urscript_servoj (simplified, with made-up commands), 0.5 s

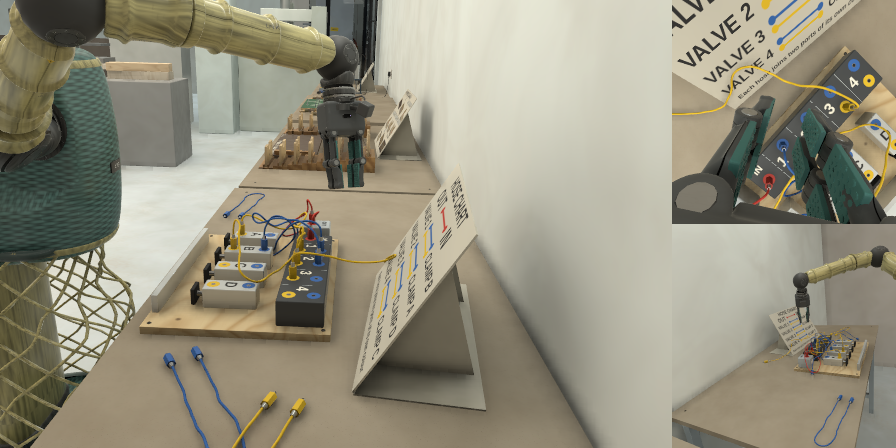R joints 133 44 49 98 -77 -84 109, 780 -335 233, 11 -26 -96, -92 -40 1, 30. Torso joints 583. Base. Camera 748 -1374 501, 1 94 -33, 100 -1 3
servoj([2.3181, 0.7653, 0.8590, 1.7177, -1.3431, -1.4717, 1.9079])
rq_move(187)
set_torso([0.583])
set_base([0.000, 0.000, 0.0000])

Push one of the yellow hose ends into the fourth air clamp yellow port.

servoj([2.1614, 0.5202, 0.8925, 1.3134, -1.0801, -1.5038, 2.4284])
set_base([0.000, 0.000, -0.0001])
